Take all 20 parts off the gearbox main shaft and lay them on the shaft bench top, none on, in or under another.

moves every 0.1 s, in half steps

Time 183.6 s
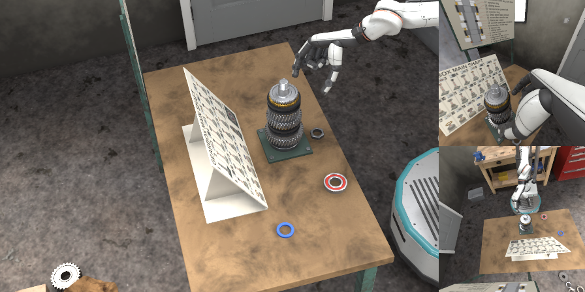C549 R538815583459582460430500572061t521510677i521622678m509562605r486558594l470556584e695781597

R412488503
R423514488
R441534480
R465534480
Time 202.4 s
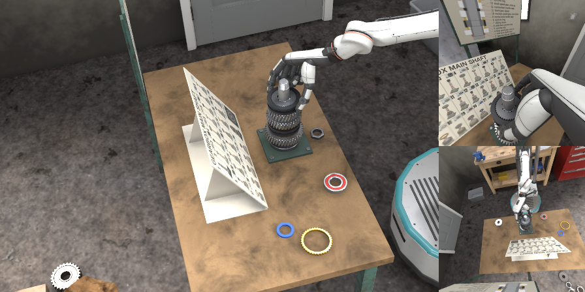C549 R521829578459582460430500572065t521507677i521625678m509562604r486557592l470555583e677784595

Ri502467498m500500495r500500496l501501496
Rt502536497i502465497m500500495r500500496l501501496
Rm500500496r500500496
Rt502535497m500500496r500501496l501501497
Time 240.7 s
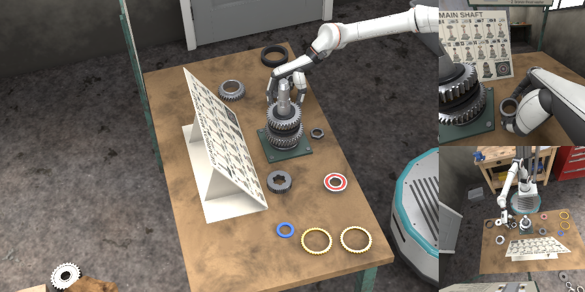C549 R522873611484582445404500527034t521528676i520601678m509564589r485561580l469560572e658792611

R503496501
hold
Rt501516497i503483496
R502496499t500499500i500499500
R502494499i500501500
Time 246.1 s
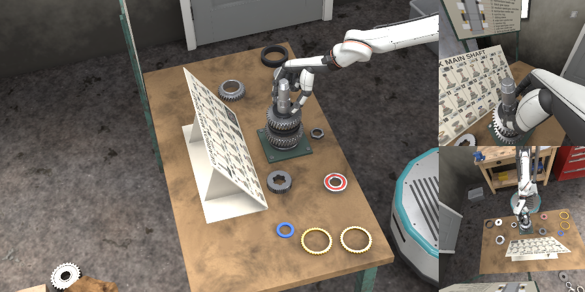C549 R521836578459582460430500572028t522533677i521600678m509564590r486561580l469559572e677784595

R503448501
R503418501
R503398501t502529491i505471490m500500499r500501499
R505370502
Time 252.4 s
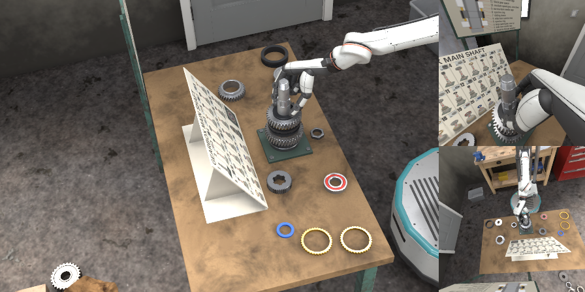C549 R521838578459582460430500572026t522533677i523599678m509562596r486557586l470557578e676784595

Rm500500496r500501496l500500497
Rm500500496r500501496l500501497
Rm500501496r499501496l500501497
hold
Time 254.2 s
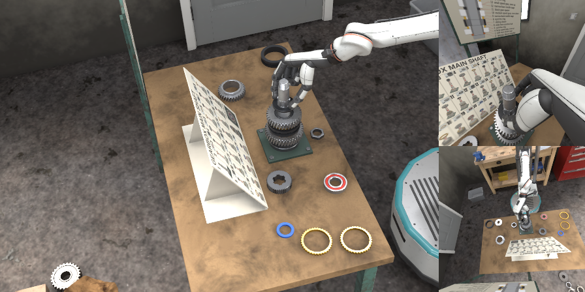C549 R521829578459582460430500572026t520534677i523599678m509564589r486561580l469559572e676784595

R503444501
R503434501
R503428501
R503418501
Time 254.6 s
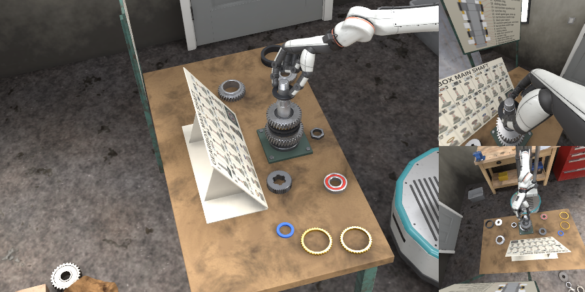C549 R521815578459582460431500572027t520534677i523599678m509564589r486561580l469559572e675784594

R502410499
R504416494
R511432484
R520460461500502500500
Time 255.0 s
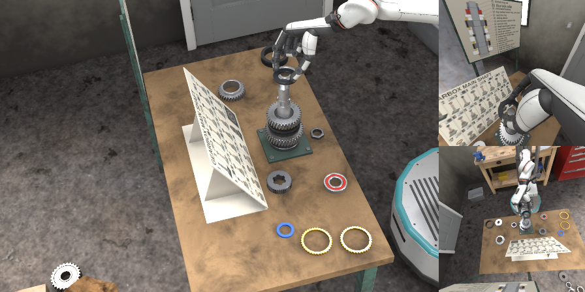C549 R522798576459582460431500572027t521534677i523599678m509564589r486561580l469559572e671786594

R529492437500506500500
R534528427500508500500
R534558428500508500500
R529582442498508501500
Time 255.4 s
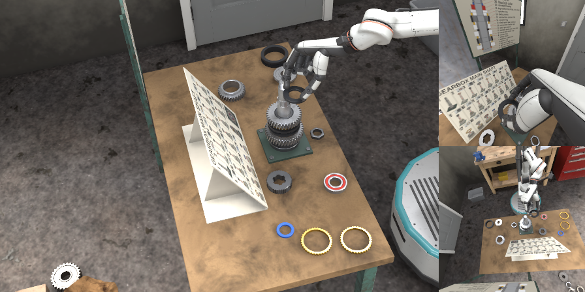C549 R529807560456582463435500576027t521534677i523599678m509564589r486561580l469559572e676784591

R525592452498508501500
R521600458500508500500
R520602461500508500500
R519600463499510498500
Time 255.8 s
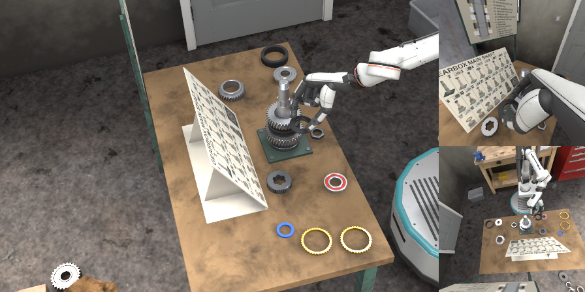C549 R533830551453582466441500580027t521534677i523599678m509564589r486561580l469559572e681783590

R519598463499510498500
R518600466499508498500
R516604467499508498500
R514604472500508500500
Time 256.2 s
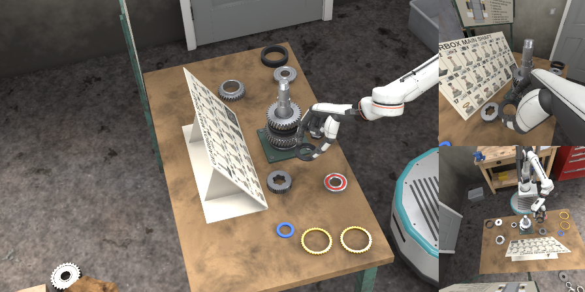C549 R536852543451582469446500584027t521534677i523599678m509564589r486561580l469559572e679784587

R513602479500506500500
R508594488499504498500
R505578496
R503552501
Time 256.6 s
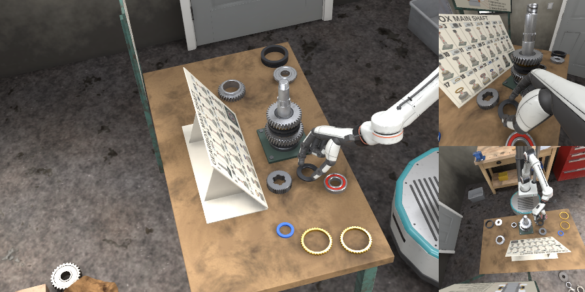C549 R538870541451582470448500586027t521534677i523599678m509564589r486561580l469559572e674786583

R503530503500500500500
hold
R503500501
hold
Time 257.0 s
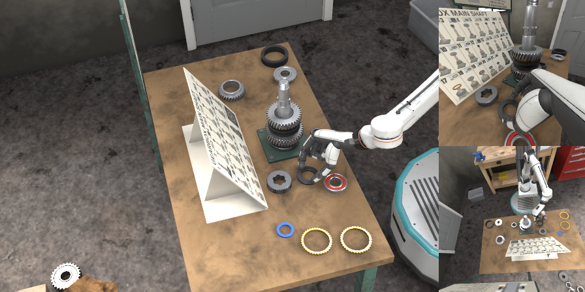C549 R538875541451582470448500586027t521534677i523599678m509564589r486561580l469559572e673786582

hold
hold
hold
R502498504
hold
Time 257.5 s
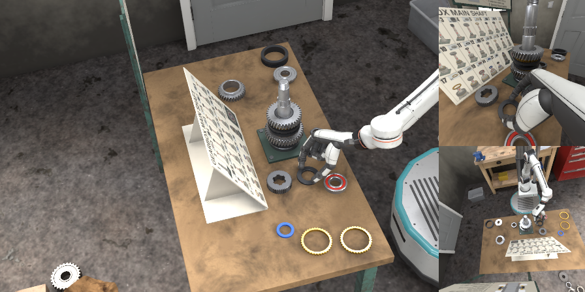C549 R538875541451582470448500586027t521534677i523599678m509564589r486561580l469559572e673786582

R502496504
hold
hold
R501498502
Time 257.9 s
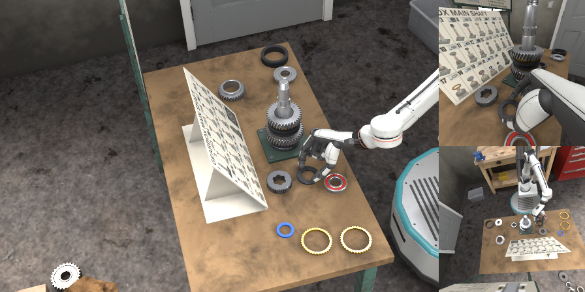C549 R538874541451582470448500586027t521534677i523599678m509564589r486561580l469559572e673786582

Rt503528492i502472491m500500501r500500501l500500501
R501496502t501503499i499497499m500499507r500497504l502497503
Rt500475501i498525501m500497511r500499507l502496507
R503494501t501466500i500536500m499499509r500498508l501497510
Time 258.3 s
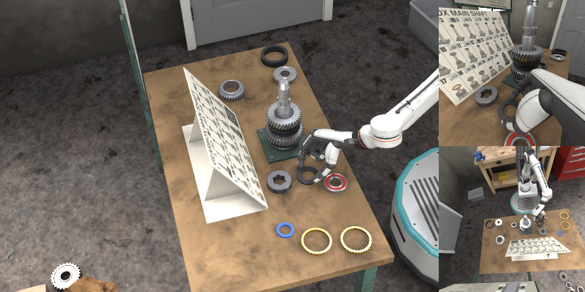C549 R538874541451582470448500586044t521522678i521612680m509561598r486559585l470556577e673786582

R503484503t500466499i500534499m499500509l500499508
R503468503t500484498i500514498m500501507
R509444507m500500505r500500503l500500502
R519420514500498500500
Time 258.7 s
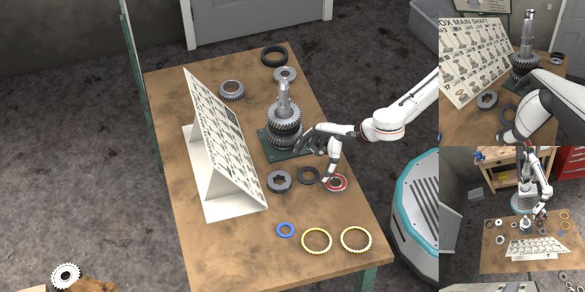C549 R539865542451582470448500586079t521498676i521635678m509562606r486558591l470555584e676785584

R530408524500494500500r500500503
R540406531500492500500r500499502
R548410540500492500500t500501501r500499502
R550418546500490500500
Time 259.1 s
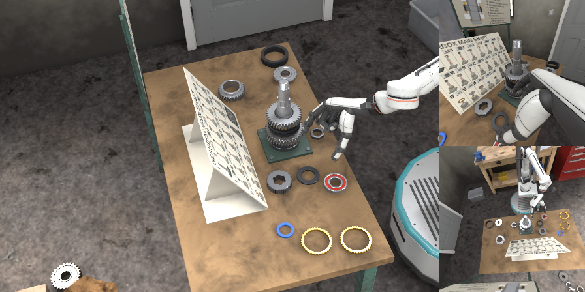C549 R548846549452581467444500583079t521498676i521635678m509562606r486557593l469555584e689782592

R537428556499490498500
R517440569501490497500
R491458580502490499500
R466476589500490500500
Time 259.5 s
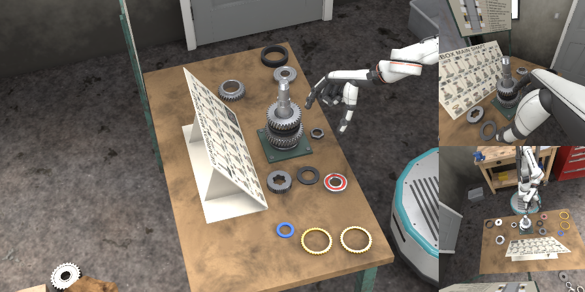C549 R549834564456582464437500578079t521498677i521635678m509562606r486557594l470555584e700781598

R448492590500490500500
R439502585500490500500
R431512573501492502500
R426522550501494502500
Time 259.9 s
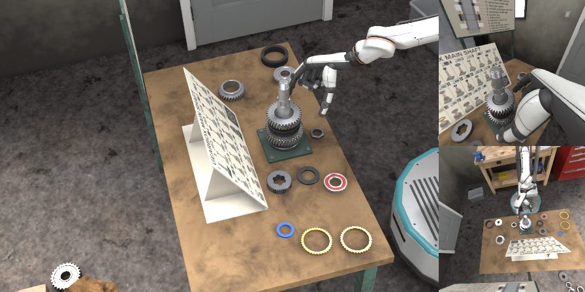C549 R535836581459582460431501572079t521498677i521635678m509562606r486557594l470555584e692781596

R427532523
R435540496501500502500
R452536479
R469526479
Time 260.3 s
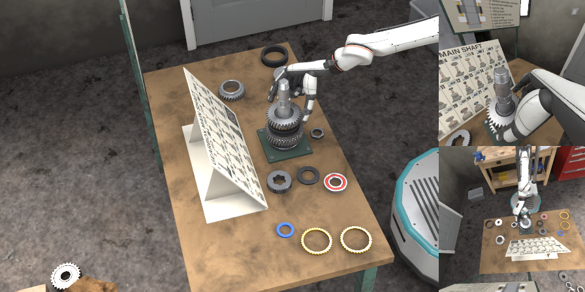C549 R523843580460582460430501572079t521499677i521635678m509562606r486557594l470555584e678783595

R485514485
hold
hold
hold
hold
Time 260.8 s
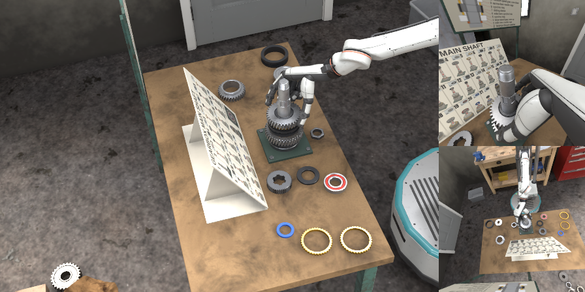C549 R521844579459582460430500572079t521499677i521635678m509562606r486557594l470555584e676784595

hold
hold
R502498499
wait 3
Rt500503500i500493501
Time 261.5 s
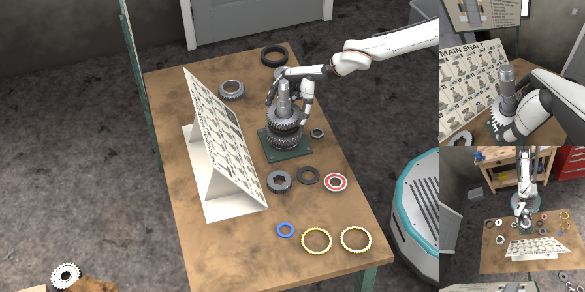C549 R521845578459582460431500572079t521499677i521635678m509562606r486557594l470555584e676784595

hold
Ri500494500
Rt500503500i500501500
Rt500506501i500495501m500500499
R503498501t501522501i501477501m500500496r500501497l501501497
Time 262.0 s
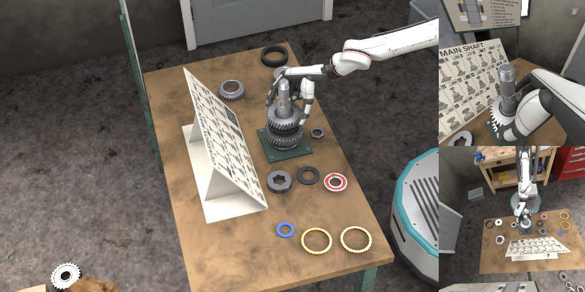C549 R521845578459582460431500572072t521502677i521630679m509562605r486557594l470555584e676784595

Rt502538498i503461498m500499495r500500496l501501496
Rt502544497i503456496m500500495r500500496
Rt502544496m500500495r500500496l501501496
Rm500500496r500500496
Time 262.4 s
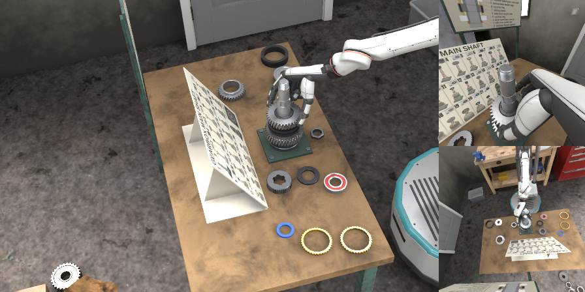C549 R521845578459582460430500572070t521504677i521628679m509562598r486557588l470557579e676784595

Rm500500496r500501496l501501497
Ri503456496m500500496r500501496l500501497
Rm500500496r499501496l500501497
R503492501m501500496r499501496l500501497
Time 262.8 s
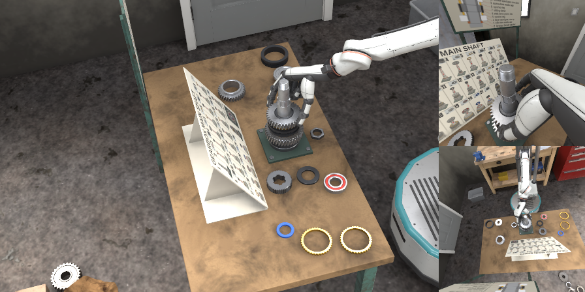C549 R521845578459582460430500572070t521504677i521628679m509562593r486558583l470558575e676784595

R503482501m501501496r499501497l500501497
R503462501
R503436501m500502498r500502498l500501499
R503412501
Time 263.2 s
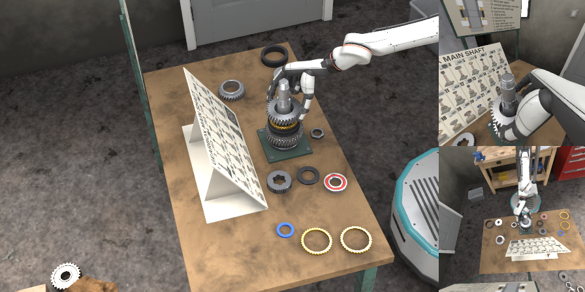C549 R521837578459582460431500572070t519504677i521628678m510563589r486560580l469559573e676784595

R503396503
R503388503
R503380503t506543497r499501499
R503384501
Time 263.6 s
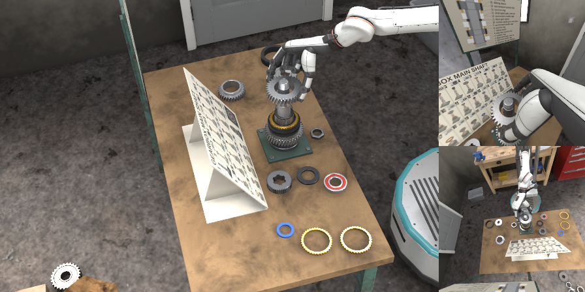C549 R521814579459582460431500572071t519504677i521628678m510564589r486561580l469560573e675784595

R503382501
R502398510
R498424525499500503500
R487458549499504503500
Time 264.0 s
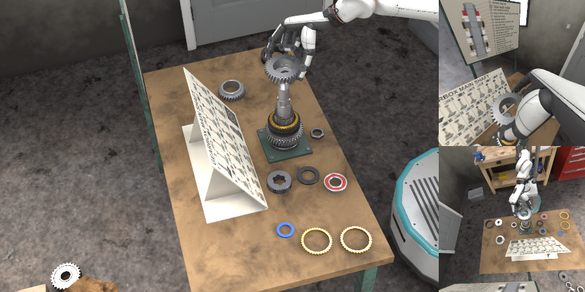C549 R520797582459582461431500573071t520504677i521628678m510564589r485561580l469560572e669786594

R478490575499506503500
R473516593498508501500
R472532597498510501500
R475542594501512502500
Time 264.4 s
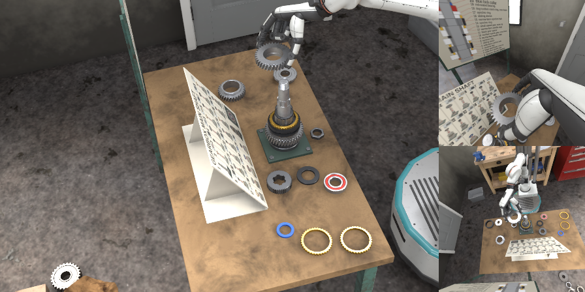C549 R514803601457582463436501577071t520504677i520628678m510564589r485561580l469560572e663788598

R476548586501512502500
R477554588501514502500
R476554586501514502500
R477552584501514502500
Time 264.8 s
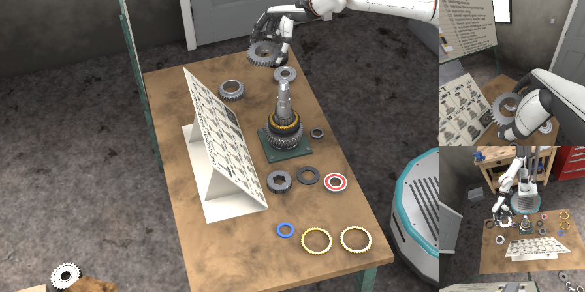C549 R507816620453582467443501582071t520504677i520628678m510564589r485561580l469560572e660790602

R476554586501514502500
R476554586501514502500
R477554584501514502500
R477552582501516502500
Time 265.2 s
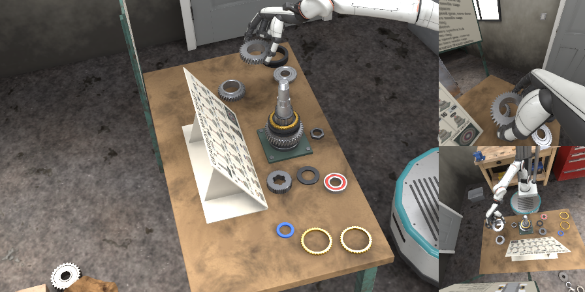C549 R501830639450582471451501587071t520504677i520628678m510564589r485561580l469560572e654794607

R477552584503516501500t506544496
R476552585503514501500
R476554585501512502500
R476556585501512502500
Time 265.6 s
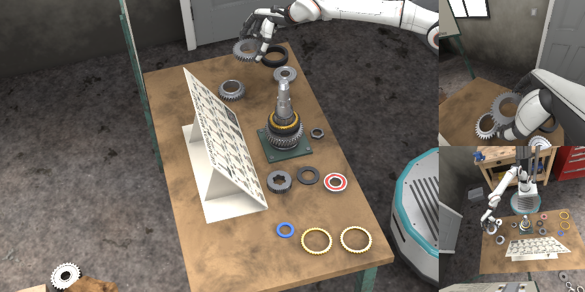C549 R495843658448582476460501592071t521504677i520628678m510564589r485561580l469560572e645801613

R477558582501512502500
R479564572503512501500
R483574562503510501500
R490576542502508504500
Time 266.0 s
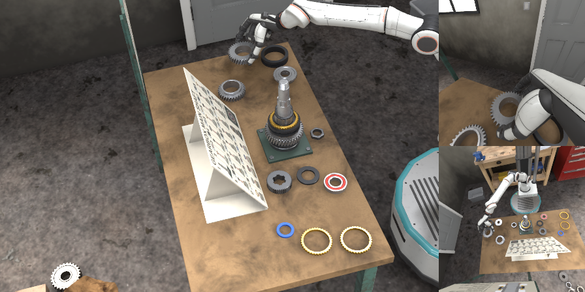C549 R490861674447582480466501594071t521504677i520628678m510564589r485561580l469560572e637810620

R495570519
R502552504
R503530497
R503508497
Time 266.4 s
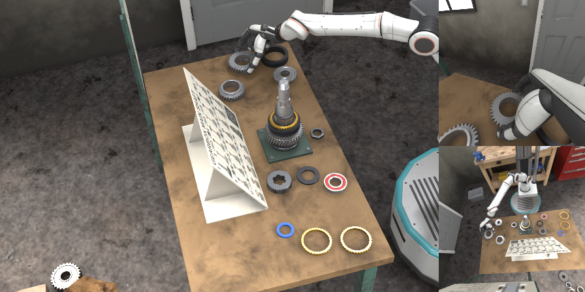C549 R489872676445582481468500595071t521504677i520628678m510564589r485561580l469560572e636812621

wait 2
R501500497t501522500i501478500
Rt499500500i499500500
R504498498t500499500i500501500
R504494498t500499500i500501500
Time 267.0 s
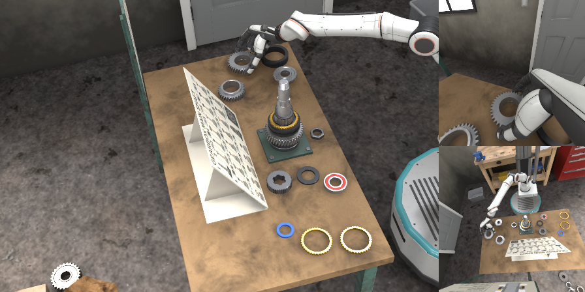C549 R489872675445582482468500595074t521502677i520630678m510564589r485561580l469560572e635812621

R505480496t500499500i500501500
R506462489t500499500i500501500
R514440468499498498500
R524432446499494498500t500499500i501502500m500499504r500499502l500499502
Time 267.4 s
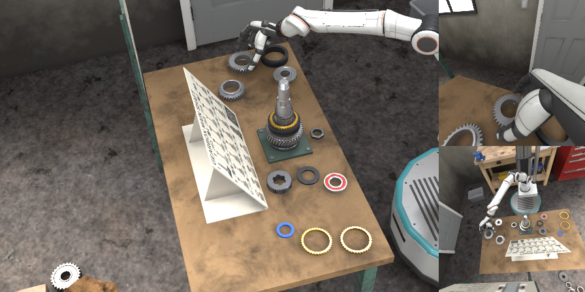C549 R490865672446582481467500595076t521501677i520632678m510564589r485561580l469560572e637809620

R532440427500490500500t500498500i501502500m500498509r501495505l501497507
R537456414500488500500t500498500i501502500m500497511r500497508l500498505
R539466409499488498500m499499510r500499505l502497505
R540468406499486498500t500499500i500501500m499500507r500500503l501498504
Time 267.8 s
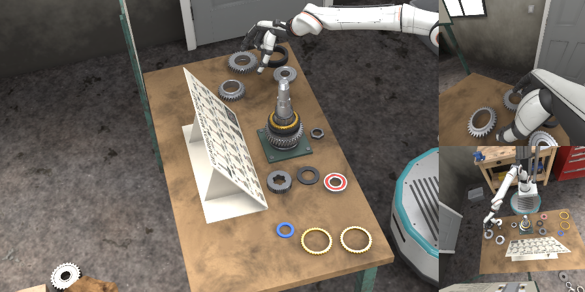C549 R498854655447581477460500592078t521499677i521634678m509561601r486557587l469557579e648798612

R540472406499484498500i500501500r500500503l501499506
R540472406499484498500r500500503l500501504
R540472406499482498500m500500501r500500503l501500502
R539472409499482498500r500500503l501500501
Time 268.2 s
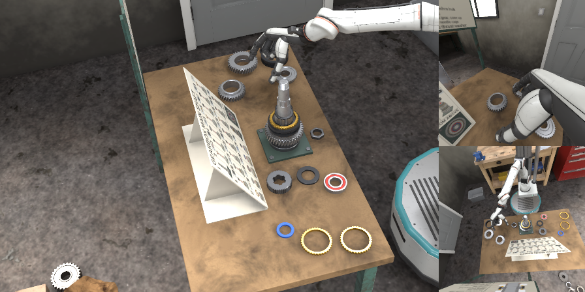C549 R506848635450582472450499587079t521498677i521635678m509561605r486557591l469556584e660790605

R539472405499482498500r500500503
R539472405499482498500
R540472406499484498500
R540472406499484498500
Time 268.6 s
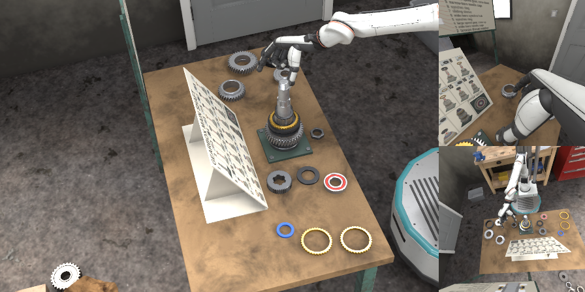C549 R515842614453582466440499580079t521498677i521635678m509561605r486557593l470556585e671786600

R539472405497484499500
R538474407497486499500
R529486407499488498500
R519502409499488498500
